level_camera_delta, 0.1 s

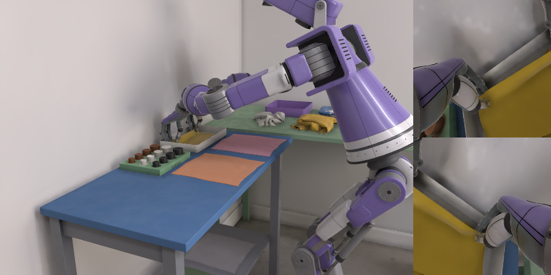R -67 454 1740, 0 100 0, -91 0 40, 1, tips 16 38 123, 21 53 126, 4 55 125, -12 49 122. L -149 456 1571, 0 100 0, 88 0 -48, 13, tips 15 -33 124, 21 -61 125, 4 -60 124, -12 -62 121. Base. Camera 484, -1 27 96, 100 2 0

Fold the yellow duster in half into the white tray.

R500501500500500500499t500511496i499492497m499497499r500501500 L500500500500500500503t500501500i500499500m499496502r500499500
